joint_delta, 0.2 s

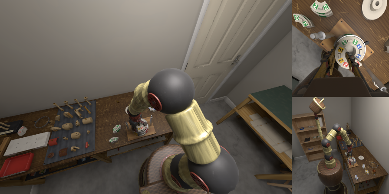R joints -26 0 42 114 0 24 -22, 381 169 938, 0 0 -100, 73 -68 0, 39. Torso joints 282. Base. Head -13 52. Camera 47 176 1766, 60 -14 -79, -23 -97 0

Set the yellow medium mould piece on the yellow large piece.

R501499501501506497493510 B500500500
